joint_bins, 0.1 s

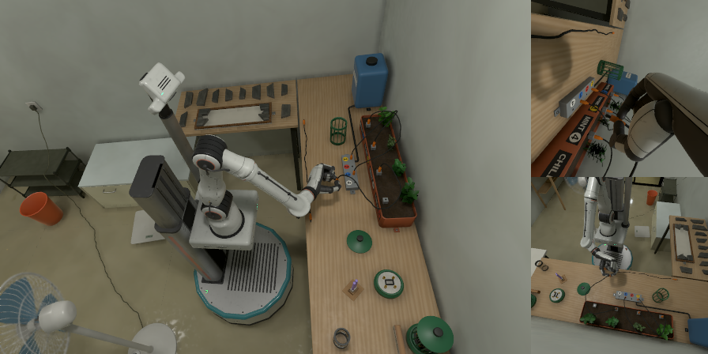R joints 5 6 137 -60 -71 -15, 577 178 188, 85 32 -41, -33 94 4, 0, tips 25 53 154, 26 78 156, 9 64 89, -14 60 80, -31 59 73. Torso joints 477. Base. Camera 503 -638 1402, -18 55 -81, 98 10 -14

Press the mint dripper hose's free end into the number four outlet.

115 136 127 144 136 113 0 128 128 128 128 128 128 128 128 128 128 128 128 128 128 128 128 128 128 128
